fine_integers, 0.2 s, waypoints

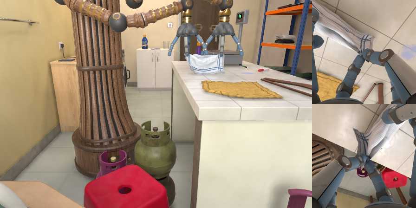R 542 420 958, 3 5 -100, 74 -67 -1, 0, tips 0 -6 180, 116 0 177, 0 13 180, -116 0 177. L 657 592 958, 1 0 -100, -73 68 -1, 0, tips 0 9 179, 116 0 177, 0 -10 179, -116 0 177. Camera 1688 -356 1072, -86 41 -31, 44 90 0
54174,41994,95836,-28397,-12625,-740,0,0,-633,17974,11570,1,17723,18,1267,17952,-11594,2,17668,65682,59231,95846,-12514,28703,-34,0,0,876,17950,11563,-1,17712,49,-972,17931,-11558,3,17713

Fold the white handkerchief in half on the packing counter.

55617,39347,97175,-27443,-14649,-595,0,0,1946,16230,11528,2,17742,36,-2294,15394,-11656,2,17663,64502,58015,97182,-14534,27857,44,0,0,-1652,16193,11554,0,17719,48,2503,15348,-11589,2,17689
